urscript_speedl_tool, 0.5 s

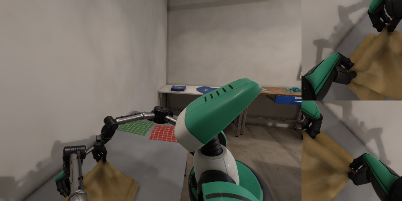R -264 531 672, 22 98 -5, -96 22 19, 3, tips 15 40 123, 23 58 125, 3 59 124, -13 54 122, -28 54 109. L -315 532 488, 17 98 -12, 83 -21 -51, 3, tips 18 -40 123, 24 -59 126, 4 -58 124, -13 -54 122, -28 -54 109. Base. Camera 681, 0 29 96, 100 1 0

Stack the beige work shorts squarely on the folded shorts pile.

speedl(in_tool([0.002, 0.033, 0.014, 0.00, 0.00, 0.00]), a=5) # right
rq_move(255) # right
set_thumb([0.000, 0.000, 0.000]) # right
set_index([0.000, 0.000, 0.000]) # right
set_middle([0.000, 0.000, 0.000]) # right
set_ring([0.000, 0.000, 0.000]) # right
set_little([0.000, 0.000, 0.000]) # right
speedl(in_tool([-0.013, -0.031, 0.015, 0.00, 0.00, 0.00]), a=5) # left
rq_move(255) # left
set_thumb([0.000, 0.000, 0.000]) # left
set_index([0.000, 0.000, 0.000]) # left
set_middle([0.000, 0.000, 0.000]) # left
set_ring([0.000, 0.000, 0.000]) # left
set_little([0.000, 0.000, 0.000]) # left
set_base([0.000, 0.000, 0.000])
